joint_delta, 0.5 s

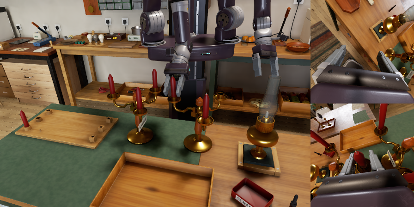R joints -35 4 63 102 -122 50 -6, 445 -95 231, 79 -24 -57, -33 -94 -7, 42. L joints 44 -16 56 131 -50 -27 -142, 301 313 235, 55 5 -83, 43 -87 24, 94. Torso joints 864. Base. Camera 1247 -93 633, -87 -8 -49, -6 100 -5

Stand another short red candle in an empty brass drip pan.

R451468496543546512504500 L501500500500500500500500 B500500500
